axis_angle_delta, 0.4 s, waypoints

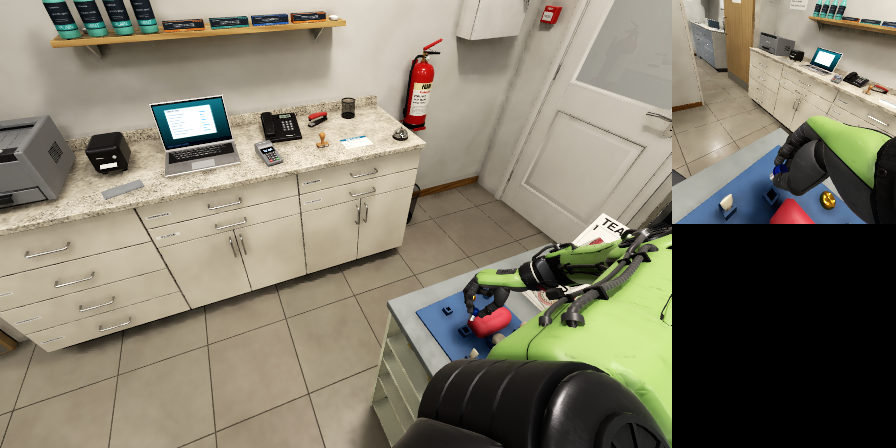R 195 -597 118, -4 33 -94, 99 12 1, 9, tips 15 35 124, 24 58 126, 6 60 126, -10 41 58. Base. Head -42 42. Camera 112 -57 781, 55 -50 -67, -67 -74 0

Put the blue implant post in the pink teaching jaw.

position: -0.1 0.0 1.2; rotation: 1.00 0.09 0.03 2.8; gripper: 0.0; thumb: 0.2 1.4 -0.4; index: -0.1 -0.8 -0.3; middle: 0.0 -0.8 -0.4; ring: 0.0 0.1 -0.1
base: 0.0 0.0 0.0
